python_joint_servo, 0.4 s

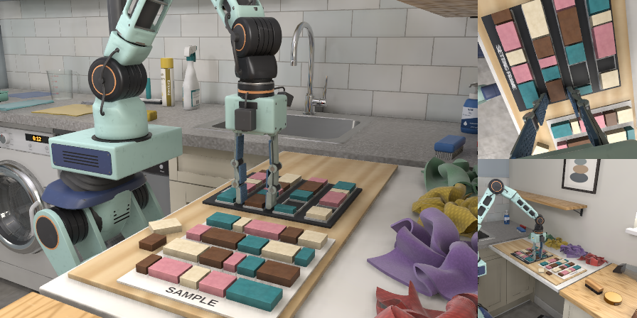R joints -4 28 -27 106 17 49 58, 478 -143 41, 0 1 -100, 100 0 0, 47. Torso joints 347. Base. Camera 827 -864 325, -45 85 -26, 88 47 0
arm.servo_j([-0.061, 0.494, -0.473, 1.856, 0.304, 0.863, 1.010])
arm.gripper.move(0.047)
torso.move(0.347)
base.move(0.000, 0.000, 0.000)

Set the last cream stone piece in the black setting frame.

arm.servo_j([-0.058, 0.455, -0.504, 1.846, 0.287, 0.912, 1.045])
